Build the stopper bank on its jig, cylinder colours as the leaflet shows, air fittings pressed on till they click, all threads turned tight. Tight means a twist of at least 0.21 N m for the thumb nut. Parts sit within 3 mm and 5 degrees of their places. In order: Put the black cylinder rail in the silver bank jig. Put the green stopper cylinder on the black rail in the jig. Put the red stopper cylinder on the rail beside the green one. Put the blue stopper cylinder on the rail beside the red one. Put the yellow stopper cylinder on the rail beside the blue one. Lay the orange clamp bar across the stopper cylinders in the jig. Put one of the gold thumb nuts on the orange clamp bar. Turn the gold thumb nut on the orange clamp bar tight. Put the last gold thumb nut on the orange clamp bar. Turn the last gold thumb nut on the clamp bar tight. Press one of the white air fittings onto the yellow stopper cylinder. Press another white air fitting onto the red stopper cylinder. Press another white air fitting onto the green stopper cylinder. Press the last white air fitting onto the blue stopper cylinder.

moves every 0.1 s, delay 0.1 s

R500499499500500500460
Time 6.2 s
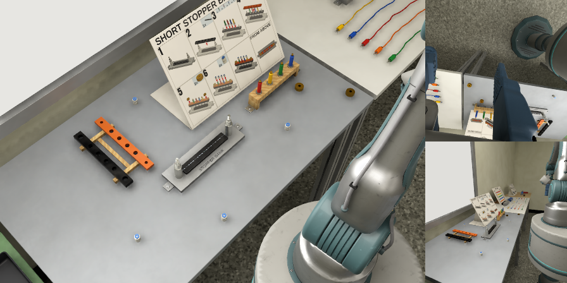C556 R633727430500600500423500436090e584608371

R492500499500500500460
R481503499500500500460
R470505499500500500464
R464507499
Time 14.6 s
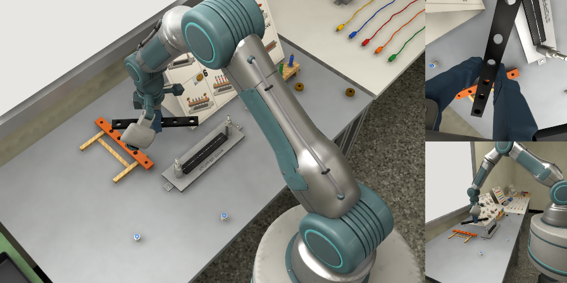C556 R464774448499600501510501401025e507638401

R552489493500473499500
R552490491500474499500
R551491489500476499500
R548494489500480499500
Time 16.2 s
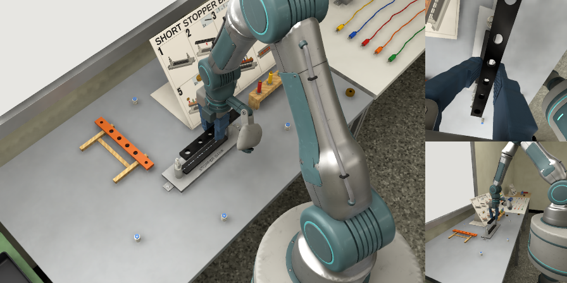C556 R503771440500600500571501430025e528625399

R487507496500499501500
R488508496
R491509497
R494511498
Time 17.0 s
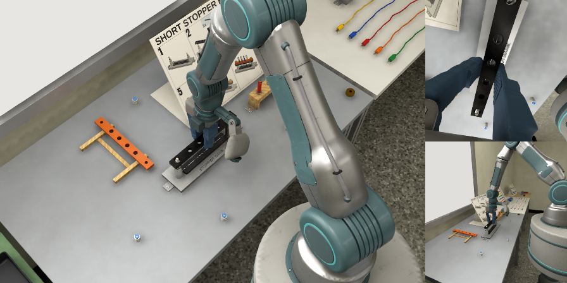C556 R497780439499600500572501430025e521631402

R500501499
R500501499
hold
hold
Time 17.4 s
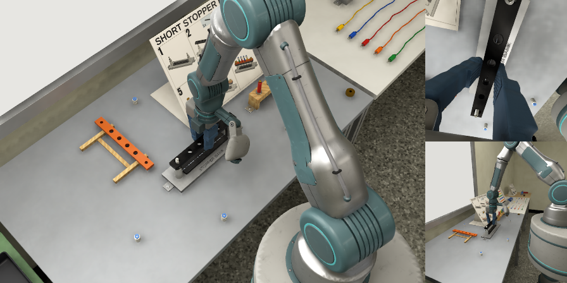C556 R497781439498600500572501430025e521632403

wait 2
R501499499
hold
R500499498
R500499498
hold
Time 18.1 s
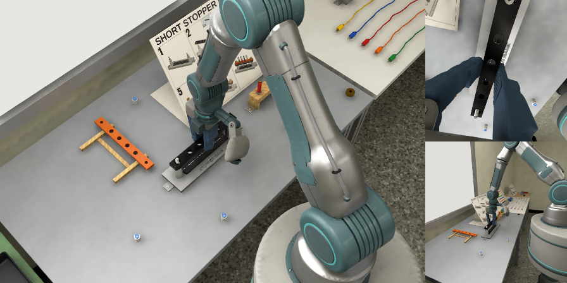C556 R497781439499600500571501430025e520632403

hold
R500502498
R500506498
R500508498
R500507498
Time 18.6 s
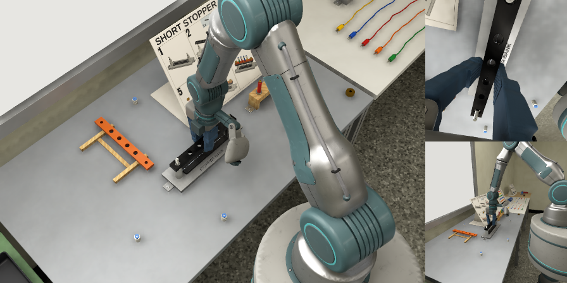C556 R497783439499600500571501430025e520633404

hold
hold
R500500498500500500513
hold
hold
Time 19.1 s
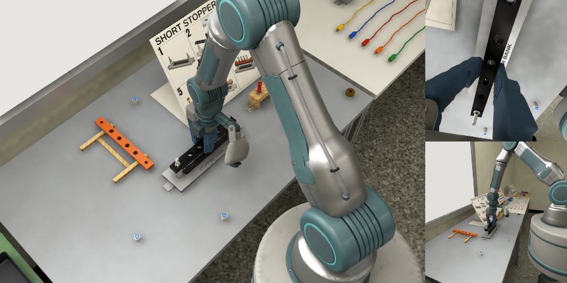C556 R497784439499600500571501430025e519634405

hold
hold
hold
R502493499
R502486498500500500488
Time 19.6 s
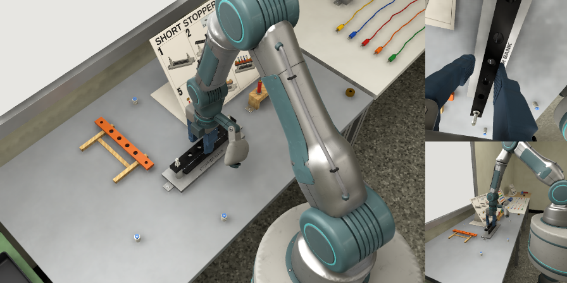C556 R497785438499600500571501430038e519634405

R502477499
R503470502
R510465511
R519465522
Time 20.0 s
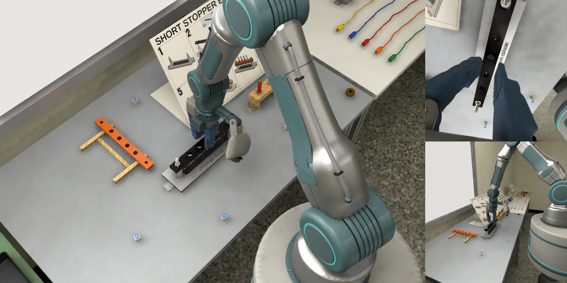C556 R497776439499600500571501430026e523628400

R527476532
R532490538
R535498541500500499500
R535500541
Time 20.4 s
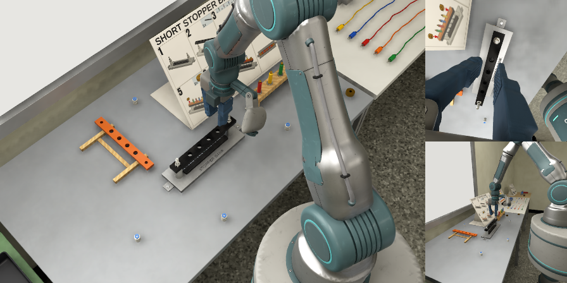C556 R508766451498600500572501430026e532625401

R535500540
R535499540
R535500540
R534500540
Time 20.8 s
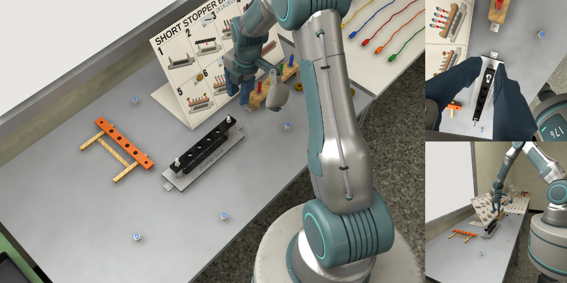C556 R523766469499600499572501430026e541630410

R534500541
R534499540
R535500540
R534500540
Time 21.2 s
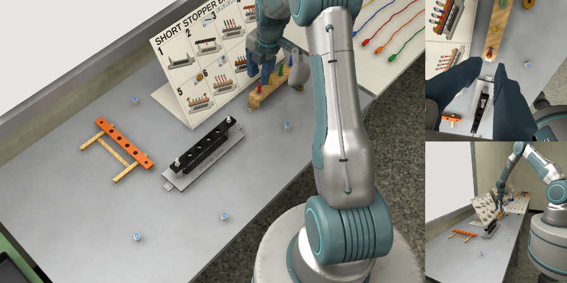C556 R538767486499600499572500430026e549637419

R532502538
R529504533501500499500
R520507523
R510508512
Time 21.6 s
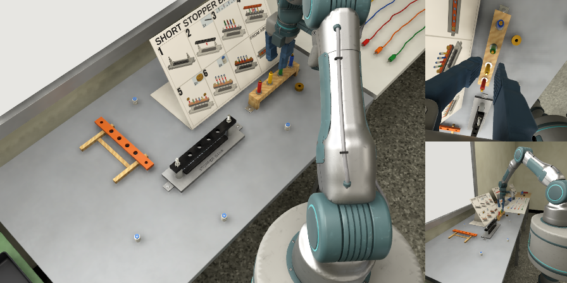C556 R552768503499600499572500430026e556647427

R503505503
hold
hold
hold
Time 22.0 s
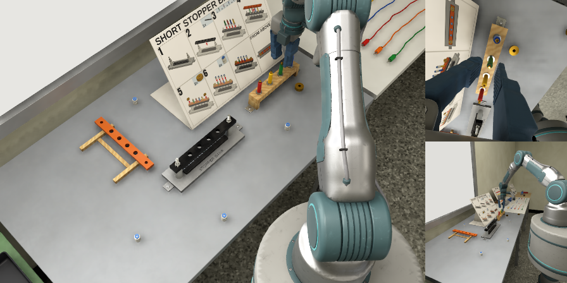C556 R555771506499600500572500430026e557651429

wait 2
R499498499
hold
R499498498
hold
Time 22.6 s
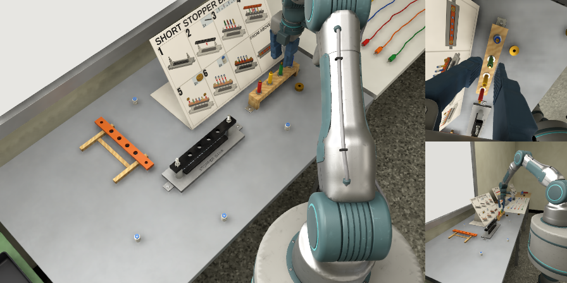C556 R554771506500600500572500430026e557650429

hold
hold
R498504500
R497510500
R497517500
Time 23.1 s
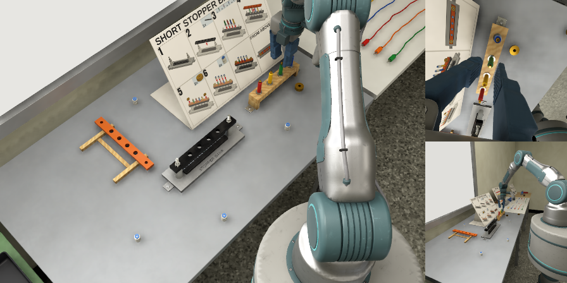C556 R554771506500600500572500430026e557651429

R498519499
R499517498
R500512499
R500507499
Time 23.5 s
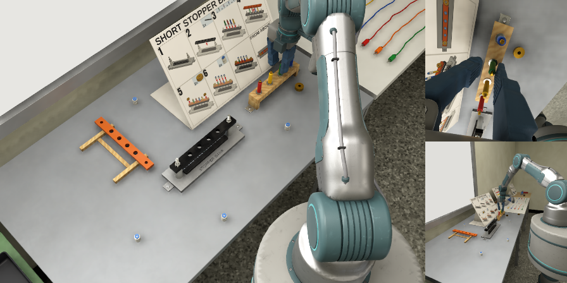C556 R553779507500600500572500430026e556656432

R499503500
R498500500
hold
hold
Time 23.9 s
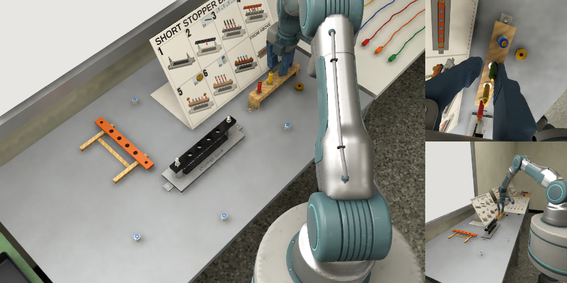C556 R553782507500600500572500430026e556658433

R500499499500500500474
hold
hold
R500498498
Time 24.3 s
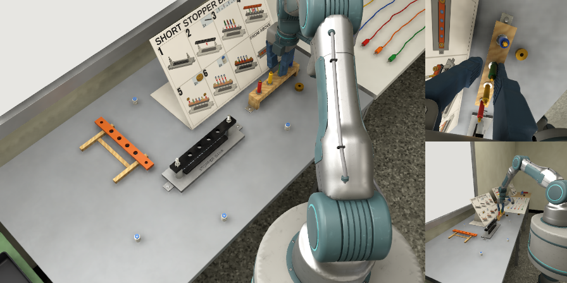C556 R553782507500600500572500430020e556658433

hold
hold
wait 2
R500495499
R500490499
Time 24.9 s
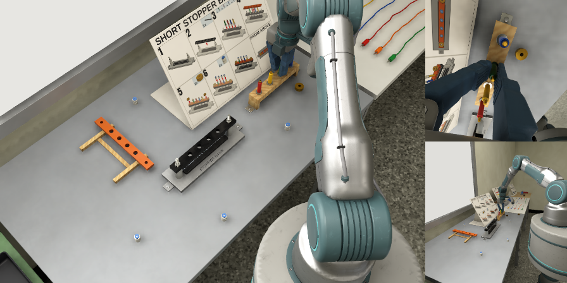C556 R553782507500600500572500430010e556658433

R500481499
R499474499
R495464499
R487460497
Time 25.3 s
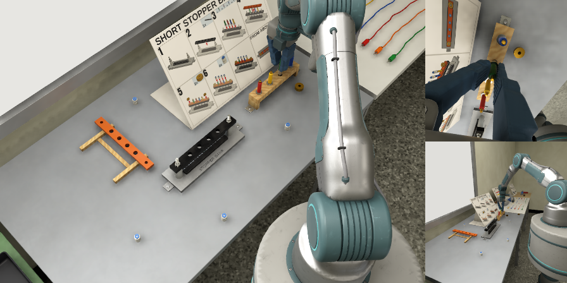C556 R553775507500600500572500430012e556654431

R471468491499501499500
R457482484
R451491478499500499500
R453494474499500499500
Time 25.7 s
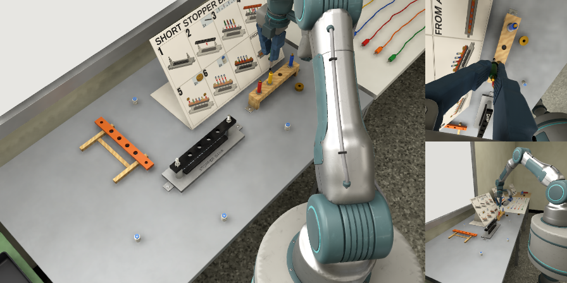C556 R541763504500600499571499430010e550646426

R456496469498500499500
R458497465498500499500
R460496463498500499500
R463496460498500499500
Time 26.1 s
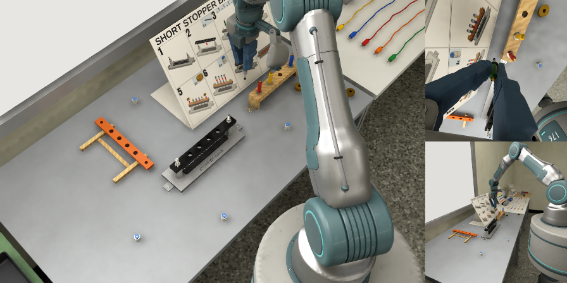C556 R522762492503600498571496430010e540641420

R465496458498500499500
R466496457498500499500
R468497455
R470497454498500499500
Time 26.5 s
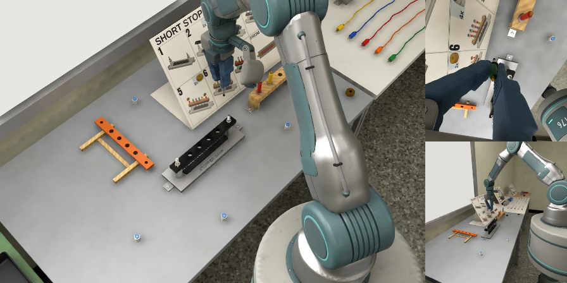C556 R506761475505600496571493430010e531635412

R472497453498500499500
R474496452498500499500
R476497450498500499500
R478498450498500499500
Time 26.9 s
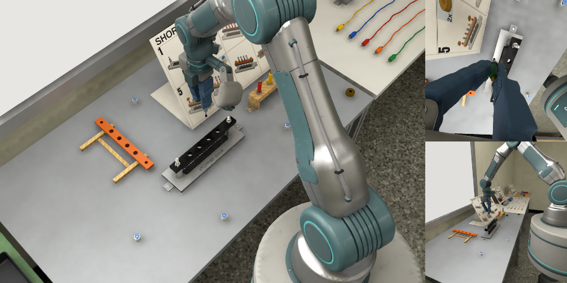C556 R494760456507600494570491430010e524629402

R481500452
R484503456498500500500
R489506468
R495507481
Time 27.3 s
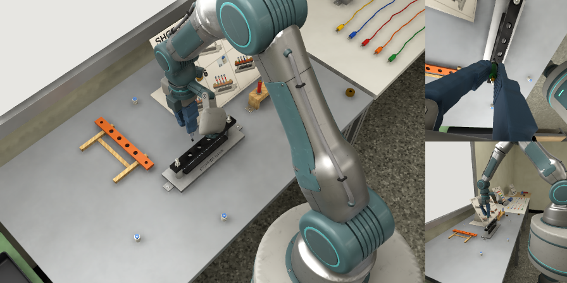C556 R485761436508599492570489430010e519625393

R499504492499500500500
hold
hold
hold
